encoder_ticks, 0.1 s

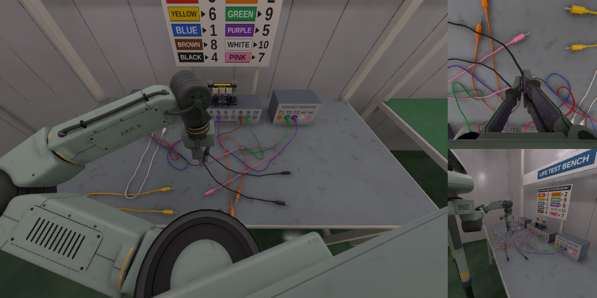R joints -62 98 66 138 -112 -99 -65, 520 -48 112, 2 -1 -100, 25 97 -1, 2. Torso joints 604. Base. Head -18 52. Camera 228 -23 527, 59 -19 -79, -31 -95 0
1346,3158,2803,3623,776,926,1303,2,604,0,0,2048,1842,2639

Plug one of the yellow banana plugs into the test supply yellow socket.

1285,3112,2864,3630,847,923,1351,0,604,0,0,2048,1843,2639
